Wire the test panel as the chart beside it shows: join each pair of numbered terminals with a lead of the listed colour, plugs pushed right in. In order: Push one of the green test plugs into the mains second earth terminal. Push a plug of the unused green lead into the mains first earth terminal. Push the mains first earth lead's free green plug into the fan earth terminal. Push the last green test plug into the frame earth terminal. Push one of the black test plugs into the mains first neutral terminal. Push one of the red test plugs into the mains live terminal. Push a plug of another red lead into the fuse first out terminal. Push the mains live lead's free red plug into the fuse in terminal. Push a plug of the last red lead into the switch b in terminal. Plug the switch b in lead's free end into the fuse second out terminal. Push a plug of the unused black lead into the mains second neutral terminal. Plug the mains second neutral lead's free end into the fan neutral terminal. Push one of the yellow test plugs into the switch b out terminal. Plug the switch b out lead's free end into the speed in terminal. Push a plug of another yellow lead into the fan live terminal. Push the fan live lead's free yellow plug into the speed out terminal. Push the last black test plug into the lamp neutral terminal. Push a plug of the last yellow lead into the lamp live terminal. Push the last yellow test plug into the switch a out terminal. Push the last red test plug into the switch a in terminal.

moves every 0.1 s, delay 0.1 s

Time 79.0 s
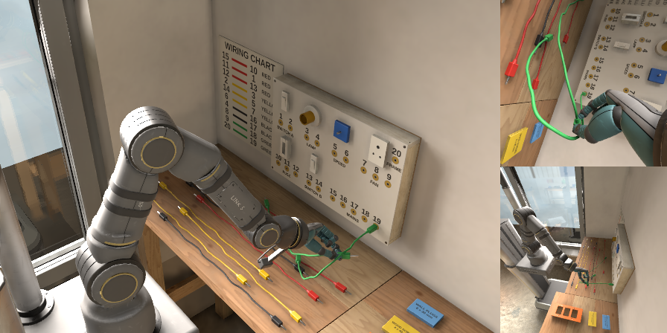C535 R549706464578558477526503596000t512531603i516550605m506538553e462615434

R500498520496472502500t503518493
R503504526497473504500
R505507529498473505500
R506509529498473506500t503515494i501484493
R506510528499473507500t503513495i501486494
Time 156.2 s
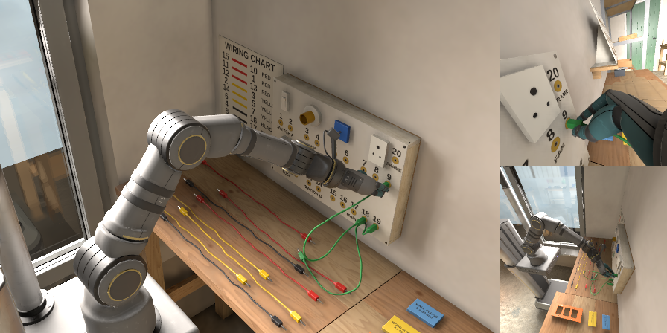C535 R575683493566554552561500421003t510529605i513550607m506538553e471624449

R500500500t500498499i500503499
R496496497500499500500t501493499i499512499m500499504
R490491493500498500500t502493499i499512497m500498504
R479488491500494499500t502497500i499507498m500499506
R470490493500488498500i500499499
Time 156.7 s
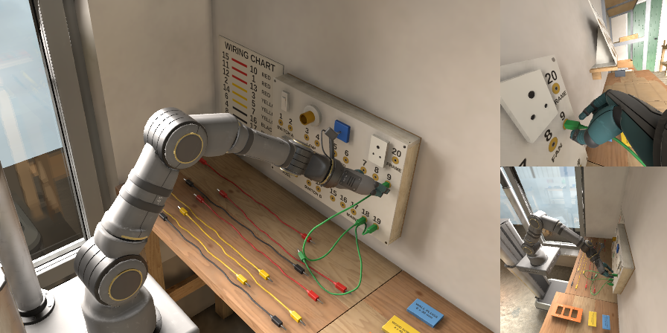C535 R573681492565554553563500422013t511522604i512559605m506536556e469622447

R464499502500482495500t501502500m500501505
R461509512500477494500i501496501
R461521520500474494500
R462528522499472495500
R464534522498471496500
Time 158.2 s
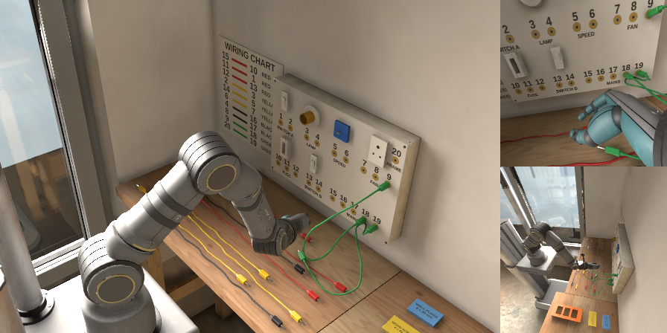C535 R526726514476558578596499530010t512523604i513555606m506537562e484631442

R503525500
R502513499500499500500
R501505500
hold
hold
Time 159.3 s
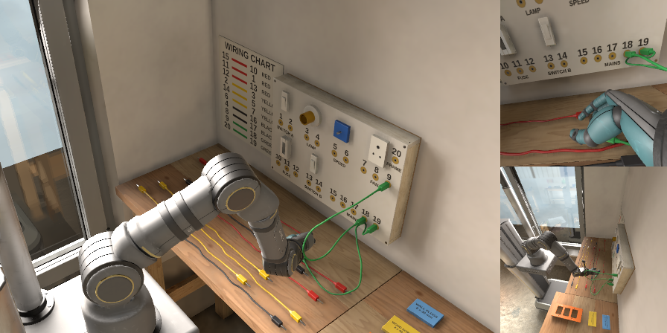C535 R530739511473559577594500533010t512523604i513555606m506537562e493644442

R514510479
R510509483
R506510489
R503510494
R501509497
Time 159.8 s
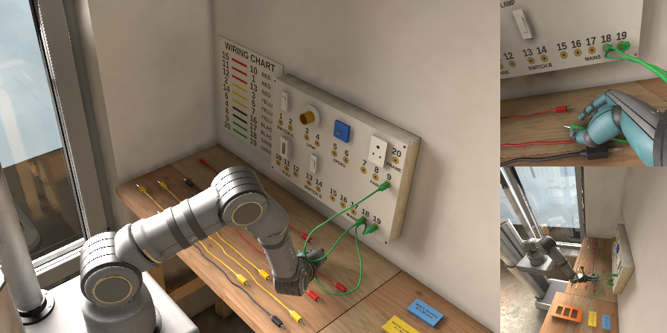C535 R536744502475559577595500531010t512523604i513555606m506537562e497648439

R501507499
hold
R500502500
hold
hold
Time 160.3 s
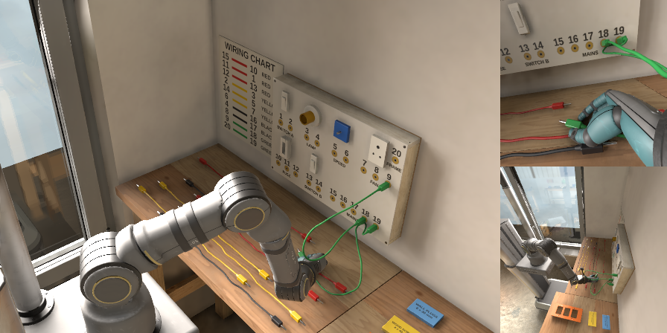C535 R537746501475558577595500531011t515523604i513555606m506537562e498650439

Rt497501500
Rt498504500i500494500
hold
Rt498504500i500494500
Rt498505500i500493500
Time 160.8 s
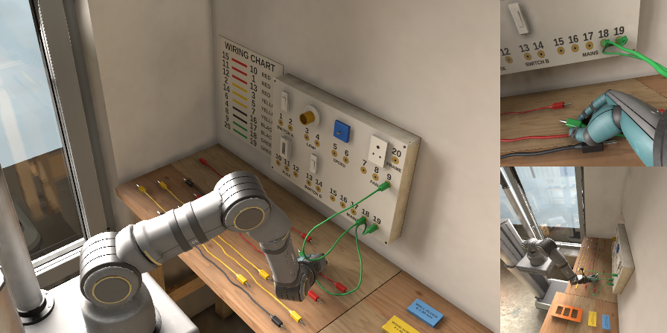C535 R537746501475558577595500531007t515525605i513551606m506537562e498650439

Rt498505500i501493500
Rt498506500i500498499
Rt499510497i502488496
Rt499519494i503479492m500500498
Rt500525490i505474488m500500497
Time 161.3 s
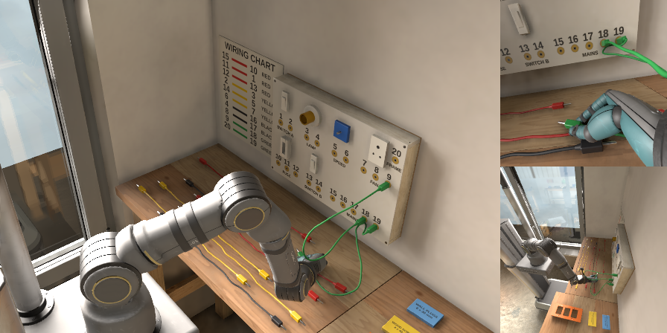C535 R537746501475558577595500531003t515526606i514546606m506537562e498650439

hold
R498498503499501500500m500500497
R494492506
R486484510500503500500m500500497
R476477511500506500500t500519494i503482493
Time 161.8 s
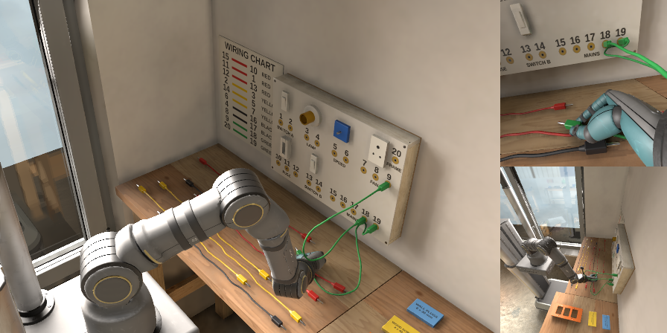C535 R535745503475559577595500530002t514527605i514545606m506537558e497649439

R470469507500512499500t499514496i502487495m500500497
R469461499499519498500
R474455490499524498500i502486495m500500498
R482451482499526498500t500518494i503485494m500501498
R492448477499527498500t501520493i504482492
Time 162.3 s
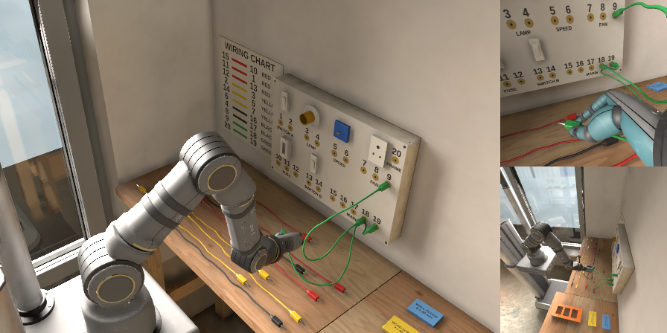C535 R524728503498560580600498504003t514526606i514545606m506537554e484632442

R500446475499528498500t501522492i504480491
R507444474500528499500t501523492i504477490
R513443474500526499500t501524491i505475489
R519443475501525500500
R524444476501523500500
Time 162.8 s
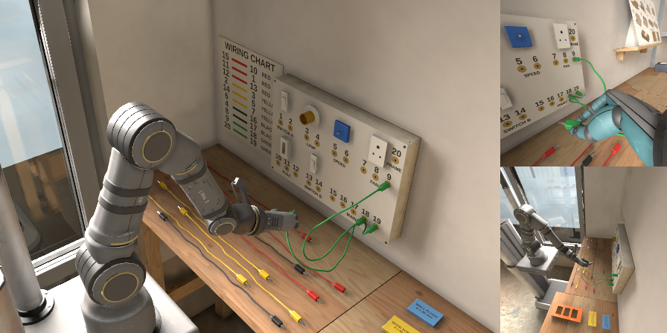C535 R526703491533561572592495462002t514527605i514545606m506538553e458613436

R529445478501521501500
R535447479501519502500
R541449483501518502500t501522492i504479491
R549451486501517502500t500516495i502485495
R554456494500515502500t500514496i502487496
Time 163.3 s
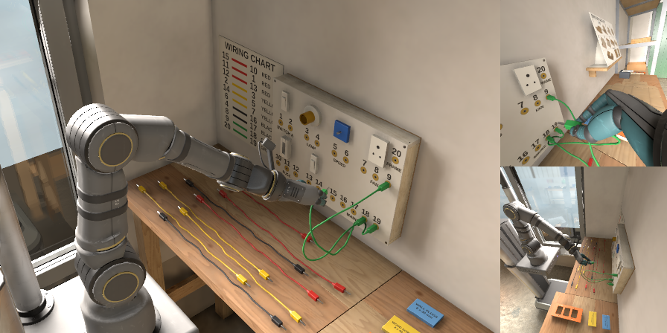C535 R540680481552560561577498436002t514526605i514545606m506538553e445610428

R558465504500513502500t500515495i502486495
R555477513500510502500t501518494i503484494
R548489520500507501500t501520493i504482492
R535497521t501521492i504480491
R523501517t501523491i504478490
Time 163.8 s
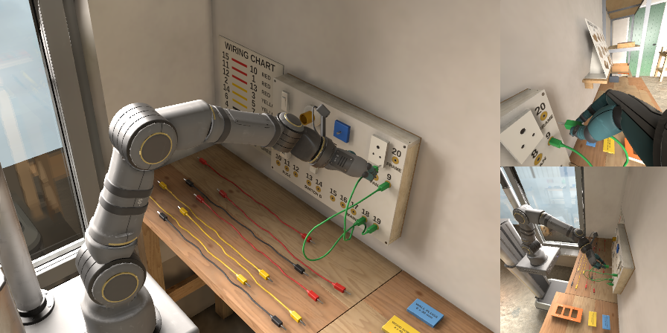C535 R567665484561562549563500422003t514527605i513546606m506538553e459613435

R513502510t501524491i505475489
R507501505
Rt500517494i503481492
R502499501t500513496i502487495
hold
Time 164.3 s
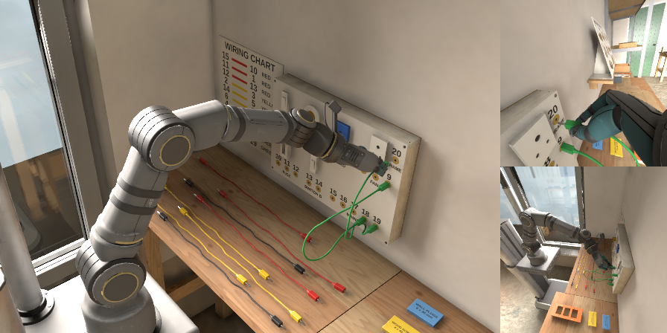C535 R572665488561562549563500422003t514527605i514546606m506538553e465617439

hold
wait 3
R501500498
R502500497500501500500
R503499498
hold
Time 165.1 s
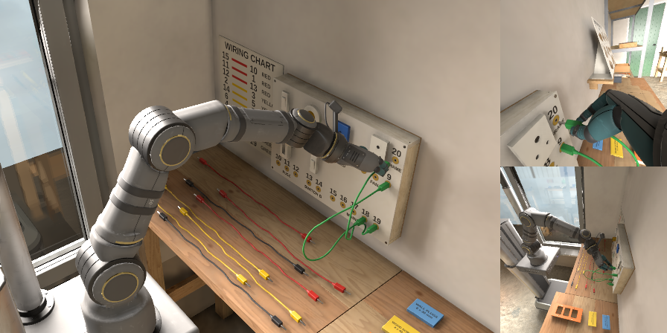C535 R572665487562562549562500422003t514527605i513546606m506538553e465617439

R503500501
R504500502
R504500503
R504499503
R504500503
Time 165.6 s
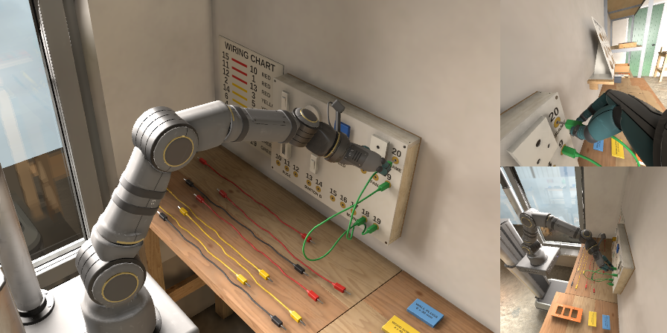C535 R574665488562562549562500421003t514527605i513546606m506538553e467618440

R504500502
hold
hold
hold
R501500502t500516495i503482493
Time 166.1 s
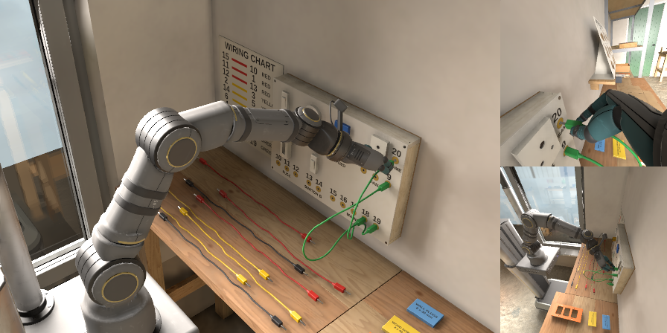C535 R575665489562562549562500421003t513527605i513546606m506538553e468619440

R502500503501500499500t501517495i504481493
R504500505
R505500506t501518494i503479491
R507500507t502523491i504478490
R507501507t502526490i505476489
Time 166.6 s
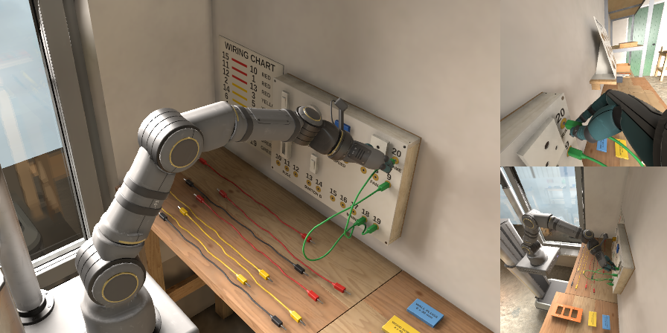C535 R576665490563561549562500421003t513526606i514545606m506538553e469619441

R507500508t503528488i505473486
R507500509t504530487i506470484
R507501509t505532484i507468481
R507501508
R506501508
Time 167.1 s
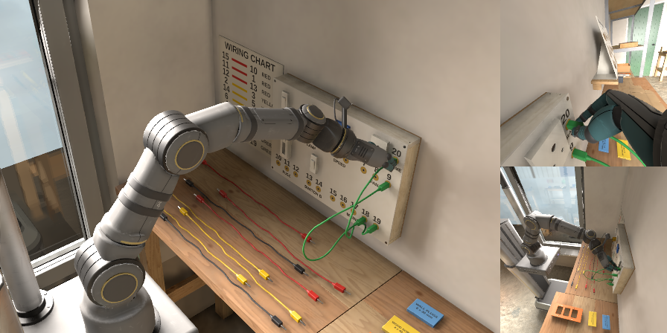C535 R578665492563561549561500421002t511527605i514545606m506538553e471621442

Rt508531485
Rt507531485
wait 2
R502502503500500500500t503517495i503482493
R499502501t501500500i500499500
R499502500t501499500i500501500
Rt500498500i499501500
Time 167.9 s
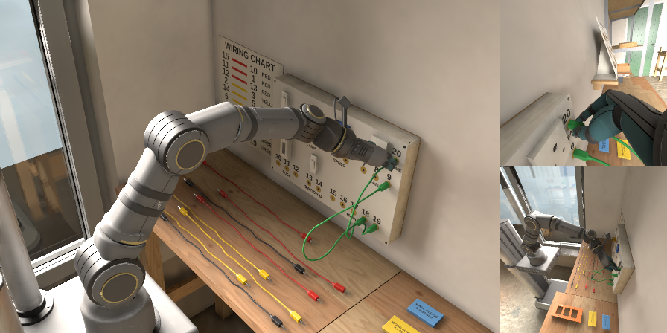C535 R578665492563561548561500421002t509528605i514547607m506538553e471621443

Rt500498500i500501500
R500500501t500498500i500502500
R495496498499499500500t501493499i498513499m500499503
R490492494497498501500t502495500i498515498m500500505
R482490491492496501500t502498500i498512496m500500505
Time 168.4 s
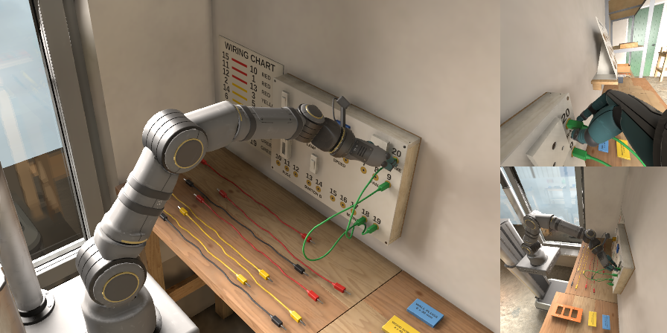C535 R576665492562561549562499421010t510522604i513553607m506537554e470620442

R477491491487493501500t502502500i500501498m500500502
R474497497482489501500i500496500m500498504
R474504503478486502500i501495501m499499504
R476511509476485502500m500499503
R477515512475485502500m500500502
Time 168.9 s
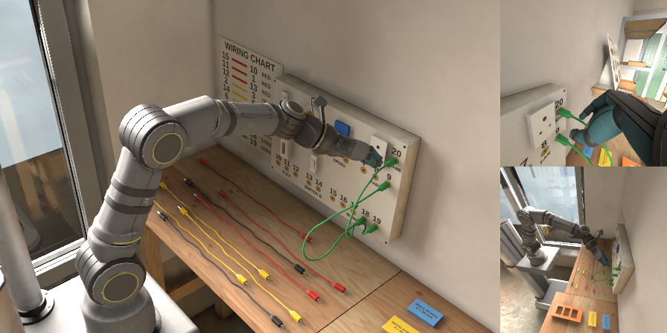C535 R565664490554574540573482434011t512523604i513557605m505536561e462615438

R477518513475485502500m500501501
R478520513474485502500
R479524512474485503500
R479528512474485503500m500500501
R479531511475486503500
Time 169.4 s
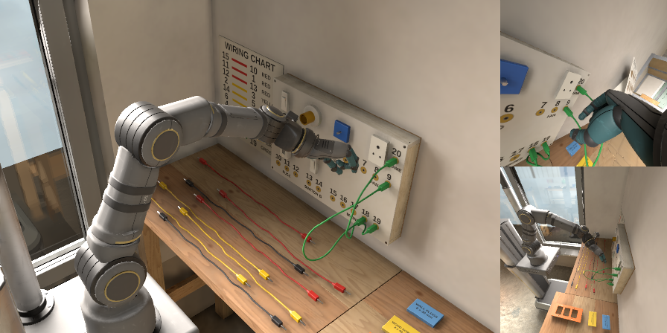C535 R554674495544588517587464466011t512523604i513556605m505537562e460615439

R478533510475486503500
R478534510475486503500
R478536510475485503500
R478538509475485503500
R477540509475485504500
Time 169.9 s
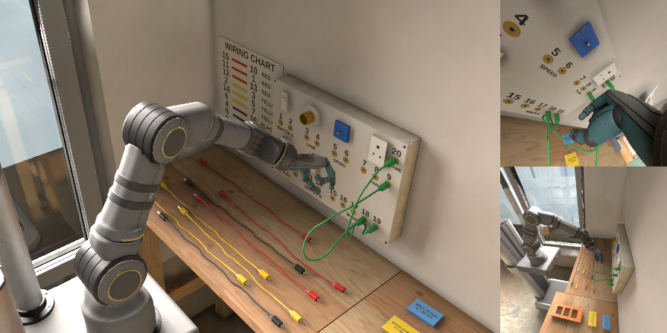C535 R543690500538592489592462504011t512523604i513556605m505536563e462617444

R476541509475485504500
R475541509475485504500
R474542509475485504500
R474543508475485504500
R475545508476485504500
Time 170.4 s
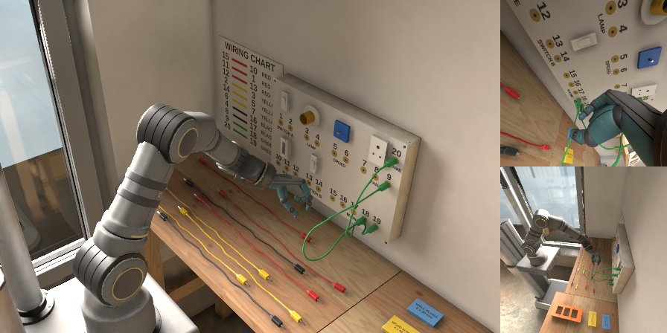C535 R533707503538585464590475536011t512523604i513556605m505536563e466623453

R477546506477486504500
R483546502480488503500
R490543498484490502500
R498534494491494502500
R502523493496497501500
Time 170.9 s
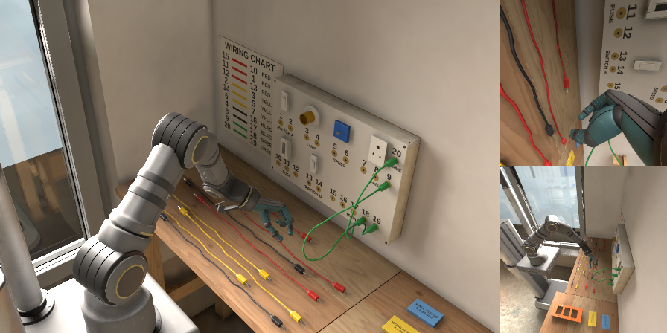C535 R523728504544571445580497560010t512523604i513556605m505536563e469634464

R504512494
hold
hold
hold
R505504496500499500500
R509510492500498500500
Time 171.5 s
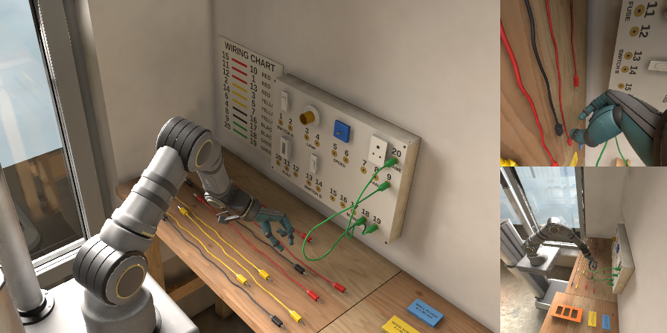C535 R524734502545569443579500562010t512523604i513556605m505536563e471637466

R512517487500497501500
R513520486500496501500
R513521487500496500500
R511520490
R507516493
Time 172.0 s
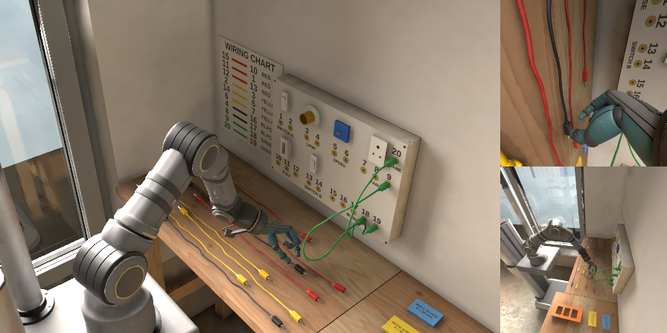C535 R528741498546570445576500565010t512523604i513556605m505536563e474640466

R504511496500499500500
R502506498
hold
Rt501501500
Rt501507499i501495499m500500499
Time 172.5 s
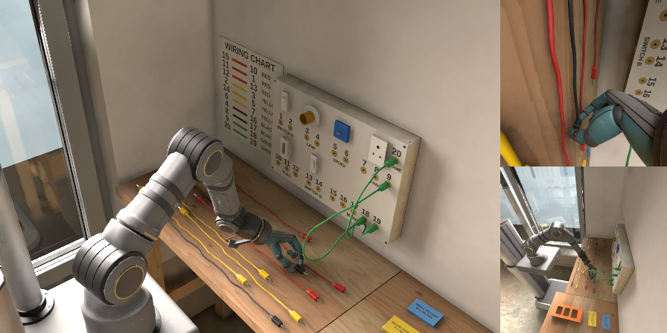C535 R531747496548569446575500567010t512523604i513556605m505536563e476643467

Rt502512497i502490497m500500497
Rt503517495i503483495
R500501499t502516494i503483494m500500497
R499497499m500500497
R499490499500499501500t501513495i502484494
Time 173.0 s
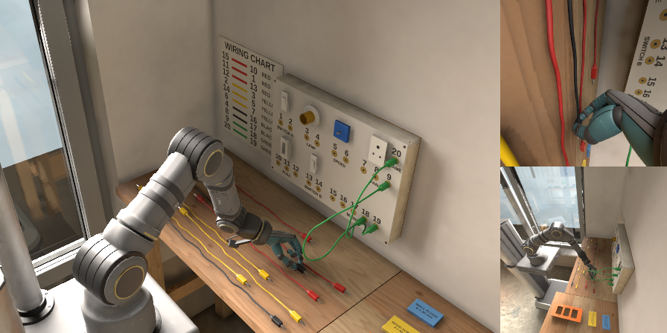C535 R531746496548569446575500567000t513532603i514551604m506537559e476643467

R498482503501496500500t502514495m500500497
R495476508502491498500t501508497i501491497
R491477516502486496500t501504499i501496499m500500497
R487483523503482494500
R485489528503479493500m500500498
